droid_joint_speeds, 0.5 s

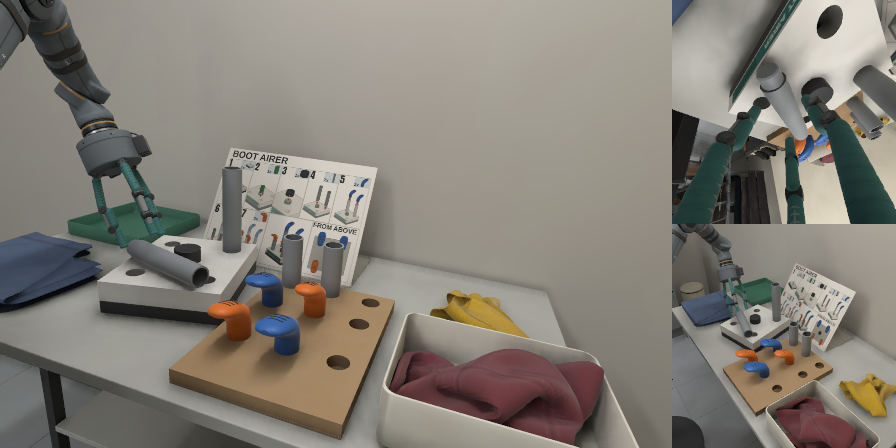R joints 8 -33 39 98 -49 75 106, 551 -3 138, -7 -50 -86, 99 5 -11, 71. Torso joints 781. Base. Camera -56 -584 430, 91 28 -30, 32 -94 8

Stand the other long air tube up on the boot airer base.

[0.76, -0.12, -0.45, 0.43, 1.02, -0.76, -0.32, 0.36, -0.002, 0.000, 0.000, 0.000]
